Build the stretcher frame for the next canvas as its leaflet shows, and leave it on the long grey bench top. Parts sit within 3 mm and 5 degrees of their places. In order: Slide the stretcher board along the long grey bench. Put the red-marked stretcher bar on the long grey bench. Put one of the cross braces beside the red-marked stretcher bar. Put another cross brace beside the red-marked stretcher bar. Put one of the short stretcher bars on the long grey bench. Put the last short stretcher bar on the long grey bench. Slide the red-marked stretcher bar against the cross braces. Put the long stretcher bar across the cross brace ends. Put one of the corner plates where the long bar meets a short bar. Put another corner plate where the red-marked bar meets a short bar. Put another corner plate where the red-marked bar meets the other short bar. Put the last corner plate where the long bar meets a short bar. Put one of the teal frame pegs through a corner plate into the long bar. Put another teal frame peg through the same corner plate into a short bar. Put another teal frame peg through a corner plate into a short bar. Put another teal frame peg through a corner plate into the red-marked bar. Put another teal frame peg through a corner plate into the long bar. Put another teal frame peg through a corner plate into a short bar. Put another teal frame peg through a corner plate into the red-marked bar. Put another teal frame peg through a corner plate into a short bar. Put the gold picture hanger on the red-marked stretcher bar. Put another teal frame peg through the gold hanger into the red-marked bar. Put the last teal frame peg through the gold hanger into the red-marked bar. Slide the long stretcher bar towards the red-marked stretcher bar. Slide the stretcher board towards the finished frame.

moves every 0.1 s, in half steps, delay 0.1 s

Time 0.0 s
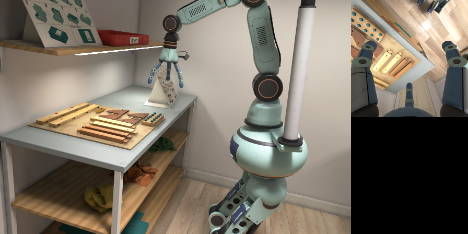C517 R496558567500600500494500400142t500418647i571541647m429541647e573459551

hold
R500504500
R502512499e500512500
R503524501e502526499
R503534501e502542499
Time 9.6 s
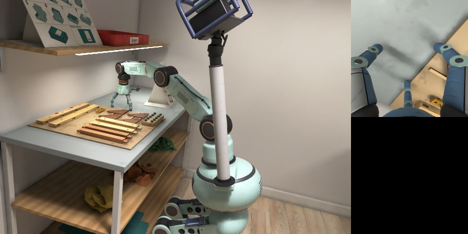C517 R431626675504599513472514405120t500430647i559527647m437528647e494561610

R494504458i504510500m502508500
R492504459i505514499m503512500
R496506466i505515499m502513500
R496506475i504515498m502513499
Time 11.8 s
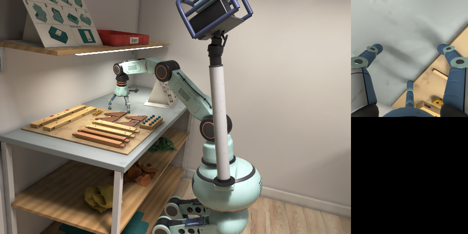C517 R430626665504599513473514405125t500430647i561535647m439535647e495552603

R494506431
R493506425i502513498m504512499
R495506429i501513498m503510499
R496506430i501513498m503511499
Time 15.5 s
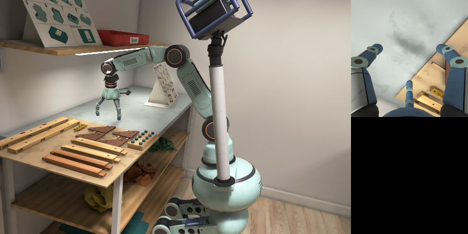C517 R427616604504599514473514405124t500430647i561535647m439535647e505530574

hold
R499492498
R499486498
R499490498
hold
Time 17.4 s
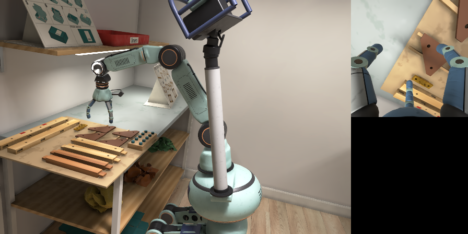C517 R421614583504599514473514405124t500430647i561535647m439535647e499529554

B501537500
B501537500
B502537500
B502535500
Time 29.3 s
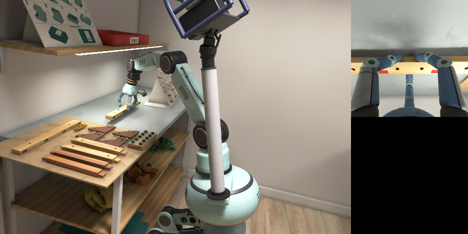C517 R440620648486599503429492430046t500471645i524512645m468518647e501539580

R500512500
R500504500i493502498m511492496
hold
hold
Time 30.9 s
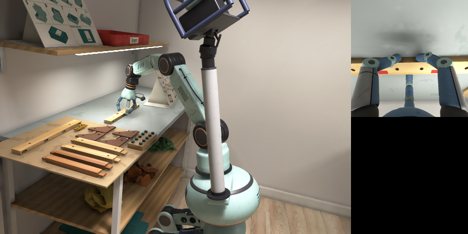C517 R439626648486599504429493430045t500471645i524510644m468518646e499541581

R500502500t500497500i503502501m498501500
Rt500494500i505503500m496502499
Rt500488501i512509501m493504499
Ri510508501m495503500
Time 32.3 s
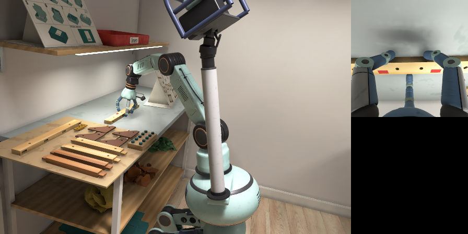C517 R439625648486599504429493430069t500457647i537522646m463521646e500540580

hold
Ri500499500
hold
R500496500t500505500i496497500m504498500
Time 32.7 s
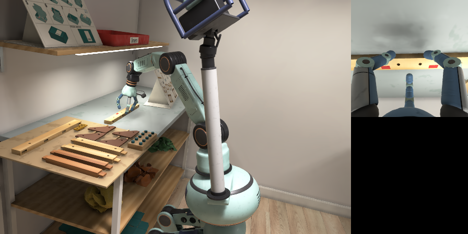C517 R439622648486599504429493430069t500458647i537521646m463521646e501539580

R501486497
R502476490t500505500i496498500m504498500
R503468471499504498500
R500464448499506498500t500505499i494497499m506496499
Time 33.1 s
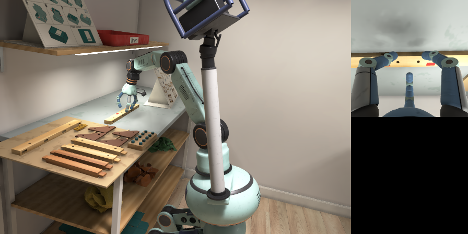C517 R440618646486599504428493431060t500463647i533519647m467519646e501538579

R496470423497506499500t500502500i498499500m502499500
R493482404497508499500t500499500
R492490398498510496500t500498500
R491494396498510496500t500499500
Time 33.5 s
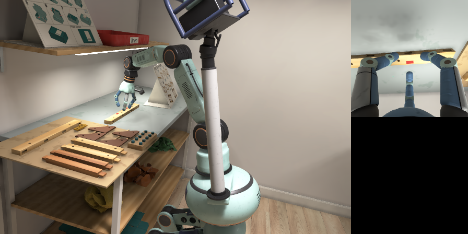C517 R439613628487599504424493435054t500465646i530518646m470518646e505530568

R489496393496510497500
R492496394496508497500m499500500
R490496395496508497500
R490496395496510497500
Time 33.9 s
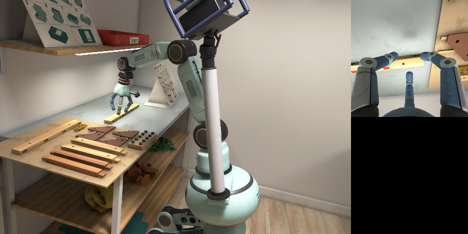C517 R437612605490599503420494441055t500464646i531518646m469518646e509523556

R490496395496510497500
R490496395496510497500
R491496396496508497500
R490496395496508497500
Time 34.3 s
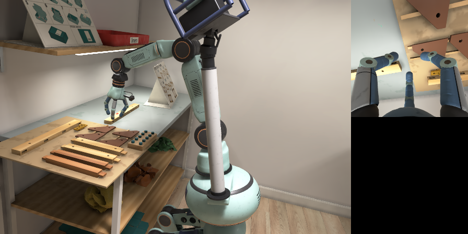C517 R434611582492600502415494447055t500464646i531518646m469518646e514519548

R490494395499510498500
R490496395499510498500
R490496395496510497500
R490498395496510497500
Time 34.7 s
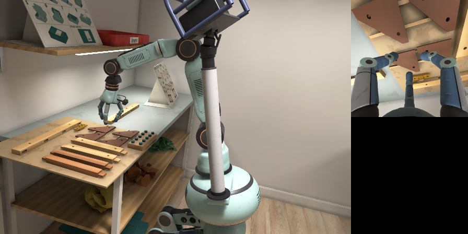C517 R432610559493600503411495454055t500464646i531518646m469518646e516518544

R490498395496508497500
R490496395496508497500
R491496396497510499500
R492496394497510499500
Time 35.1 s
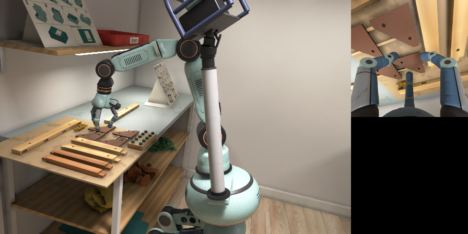C517 R430609536495600502408496460055t500464646i531518646m469518646e515518540

R490496395498510496500
R490498395498510496500
R490498395496510497500
R491496396496508497500
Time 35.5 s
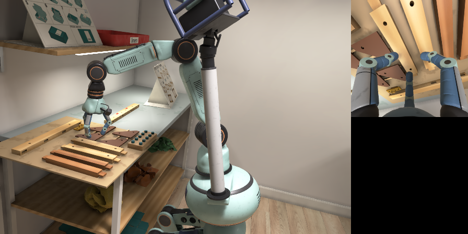C517 R428609512497600502405498468055t500464646i531518646m469518646e510520535

R490498395497508499500
R490498395499510498500
R491500401498510496500
R492506407496508497500
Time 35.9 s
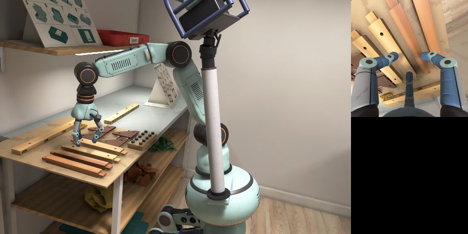C517 R426608489499600501403499475055t500464646i531518646m469518646e503524527

R493516427497506499500
R495522448498504501500
R498524474
R501520493
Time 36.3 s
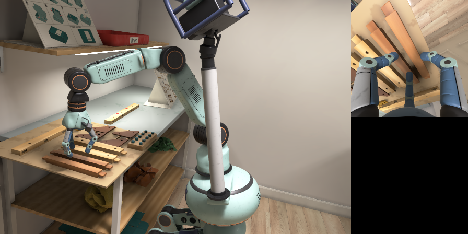C517 R424611475500600500402500479055t500464646i531518646m469518646e497529519

R500514500
R498508501
hold
R501502502
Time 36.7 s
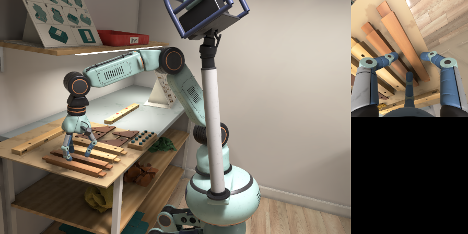C517 R424614475500600500402500479055t500464646i531518646m469518646e496530519

hold
hold
hold
R498508501500502500500
R495516503
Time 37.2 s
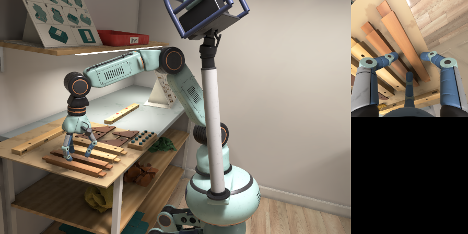C517 R424615475499600500402499479055t500464646i531518646m469518646e496530519

R493526504502502499500
R490534503
R494534501500502500500
R498532501
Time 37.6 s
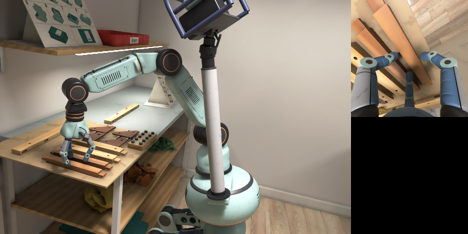C517 R423621476500600501402500480055t500464646i531518646m469518646e494532518

R500522500
R500514500
R502508499
hold
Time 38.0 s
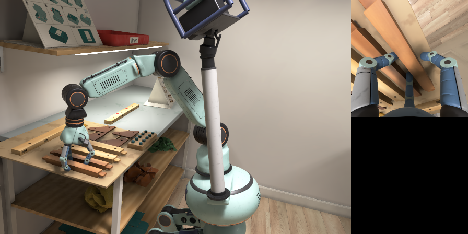C517 R423625476500600500402500481055t500464646i531518646m469518646e493533517

R500500500
hold
Rt500506500i495497500m505498500
Rt500512500i490494500m510494500
Rt500512500i490494500m510494500
Rt500502499i498499499m502499499
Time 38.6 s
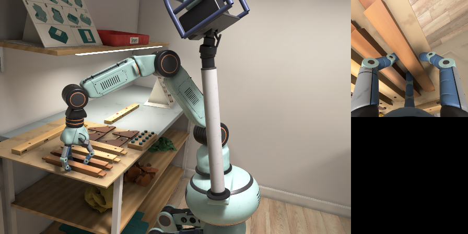C517 R423625476500600500402500481045t500470647i526515647m473516646e492533517

Rt500502498i494497497m503499498
Ri494496497m502500498
R500496500t500504499i492495497m505500499
R500478500i493495498
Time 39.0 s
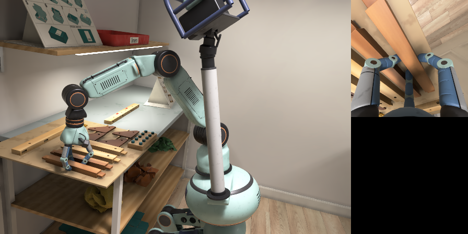C517 R423625476500600500402500481039t500473646i525515646m476512645e492533517

R501458502i494495498
R506452515
R510456533
R520468560
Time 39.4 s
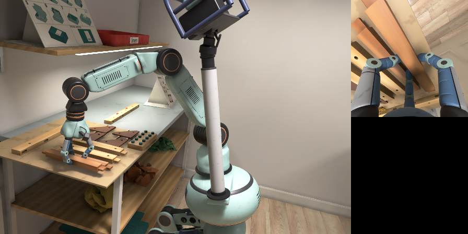C517 R423618477500600500402500481038t500474646i525514647m477513646e495531519

R527480581500498500500
R531490594
R533496602
R534498604
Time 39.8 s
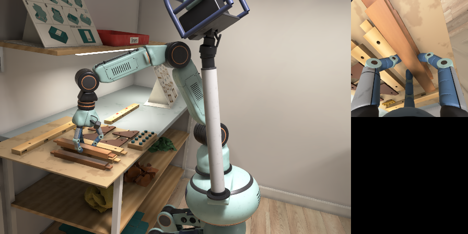C517 R429613493499600500402499480038t500474646i525514647m477513646e503524528

R534500604500498500500m504502500
R534500604
R536498603502498499500
R535498601i493496498m503498499
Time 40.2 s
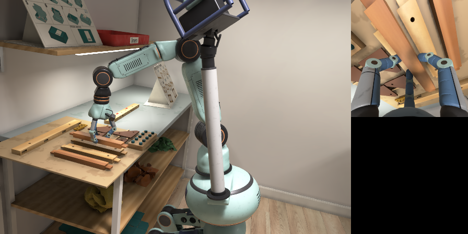C517 R436613516499600499402499479038t500474646i526514647m478513646e514518537

R533500602
R533500602
R533498602502498499500
R533498602
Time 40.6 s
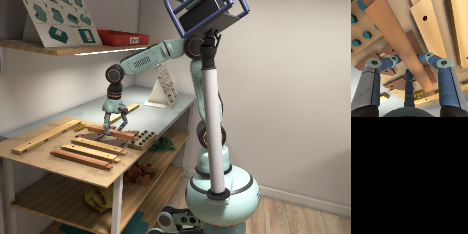C517 R444613538499600499402499478038t500474646i525514647m477512646e523515541

R534500604
R534500604
R534500604502498499500m504500499
R534500604
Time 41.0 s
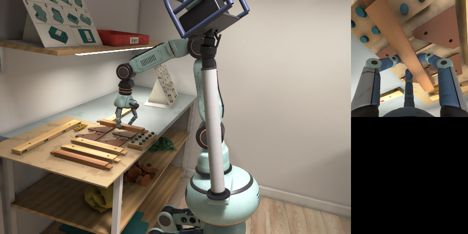C517 R452613561499600499403499477038t500474646i525514647m477512646e528514541

R532500605
R532500605
R532500605502498499500m505501499
R534500604
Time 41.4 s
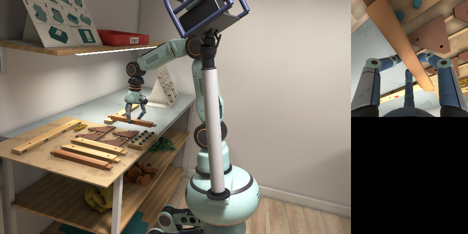C517 R460613583500600499403499476038t500474646i525514647m477512646e527514543

R534500604
R534500604
R532504600502498499500
R530510595
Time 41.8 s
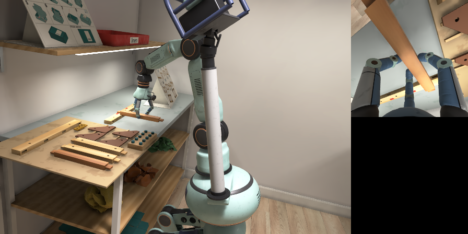C517 R467613605500600499403499475038t500474646i526514647m478512646e522516549

R526518584
R518530560
R512540536
R505544518
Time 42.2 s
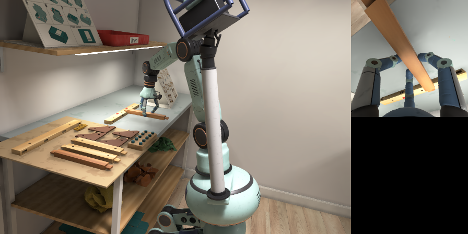C517 R473617623500600499403500474038t500474646i526514647m478512646e518520558

R500542504
R497534499
R496524500
R494512501
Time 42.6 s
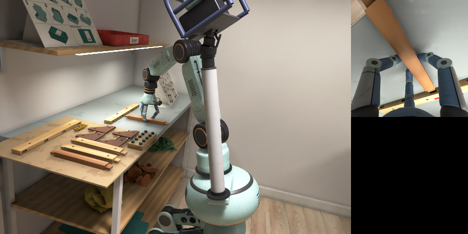C517 R474626625500600500403500474037t500474646i526514647m478512646e515522562

R492504502
R492502502
R494502501
Rm503502499
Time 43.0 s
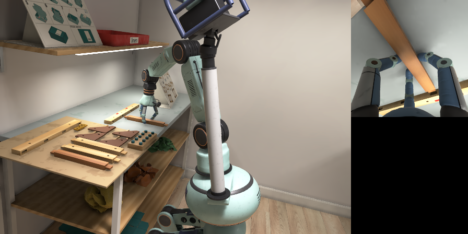C517 R472627625500600500403500474037t500474646i526514647m478512646e514523563

hold
hold
R490502503500498500500
R481502508
R480502508500498500500
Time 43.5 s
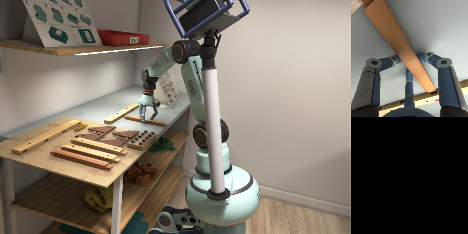C517 R471627626500600500403500474037t500474646i526514647m478512646e514523563

R480502506i492497498m503499499
R478502505
R474502507
R474502507
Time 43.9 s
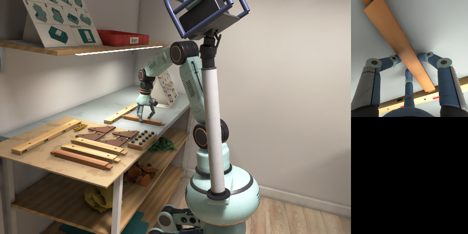C517 R467627627500600500404500473037t500474646i526514647m478511645e512525565

R480502504
R488502502
hold
hold
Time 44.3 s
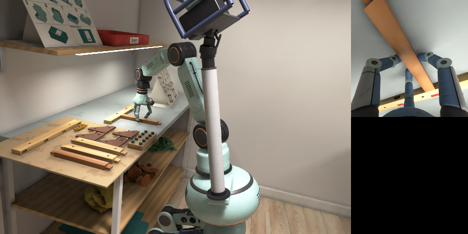C517 R463627628500600500404500473037t500474646i526513647m478511645e510526567

hold
R500502500t500501500i496499499m501501500
Rt500499500i499500500m500501500
Rt500498500i502501500m498501500
Rt500496500i504502500m496502500
Rt500492500i506504500m493505500
Rt500492500i506505500m493505501
Rt500495501i506505501m496504501
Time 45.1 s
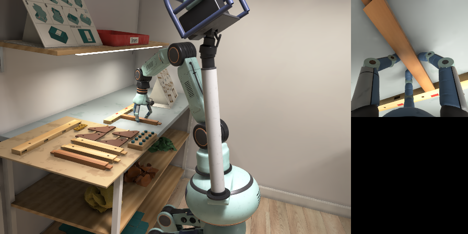C517 R463627628500600500404500473045t500469646i528514646m474513645e510526567

Ri504505501m498503501
Rm498503501
hold
Rm498502501
Rm498502501
Ri501501500m497503501
R500492500t500499500
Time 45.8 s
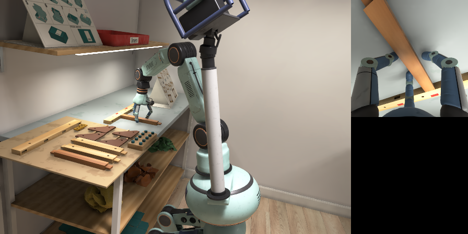C517 R463627628500600500404500473056t500465647i533520647m470517646e510526567

R498474501m496503501
R498456496i499498500m499501500
R496450484i498498500m501499500
R490452464m501499499
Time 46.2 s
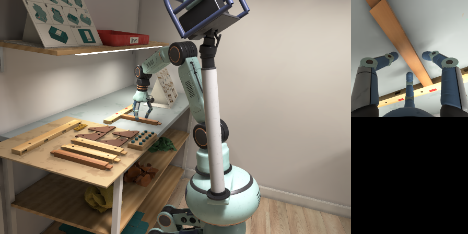C517 R463623628500600500404500473059t500464647i533520647m467519647e511525565

R485462440
R478474419
R475484405
R473492397500502500500
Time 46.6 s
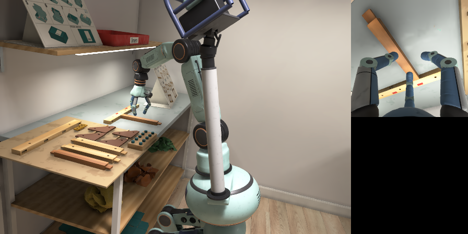C517 R460614616500600500404500473057t500464647i532518647m469519646e515521557

R474494399
R473494397
R473496397
R472496399
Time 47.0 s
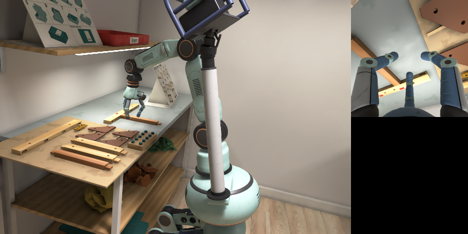C517 R454612596500600501403500474057t500464647i532518647m469519646e520517548

R471496398
R472496395497502499500
R473496397
R474496399
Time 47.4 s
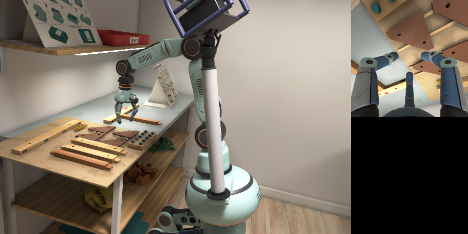C517 R447611571500600501403501475057t500464647i532518647m469519646e522516544

R473496397498500501500
R473496397
R473496397498502501500
R471496398
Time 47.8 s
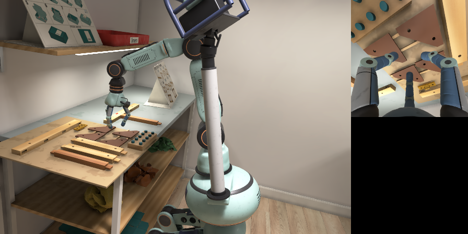C517 R442610548500600501403500475057t500464647i532518647m469519646e521516542

R471496398
R473498397
R473496397
R473496397
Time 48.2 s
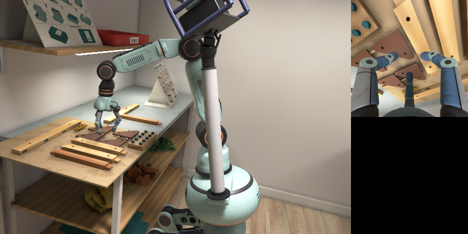C517 R435609526500600501403500476057t500464647i532518647m468519646e516518539

R473496397497502499500
R472500399
R476502407
R479510421
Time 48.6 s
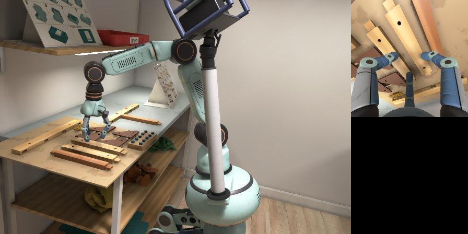C517 R429609504501600500403501477057t500464647i532518647m468519646e507522532

R485520440
R490524464
R496522484
R499516498
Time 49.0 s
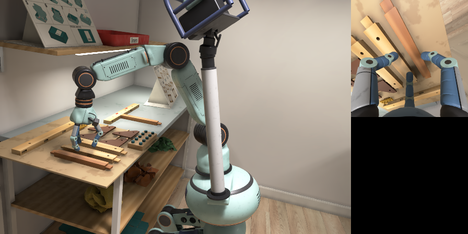C517 R426612490500600500403500477057t500464647i532518647m468519646e500526526

R501510502
R501506502
R500502500
hold
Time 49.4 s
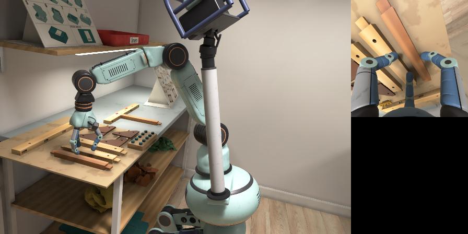C517 R426615490500600500403500477057t500464647i532518647m468519646e500526526

hold
R500514500
R498526501500502500500
R496538502
R498544501500502500500
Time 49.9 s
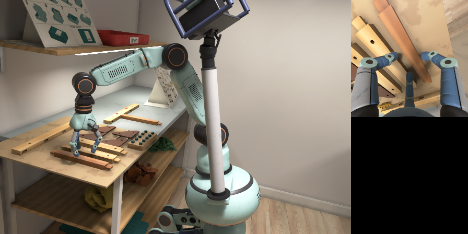C517 R425618490500600500403500478057t500464647i532518647m468519646e499527525

R500536500
R500522500
hold
R500504500
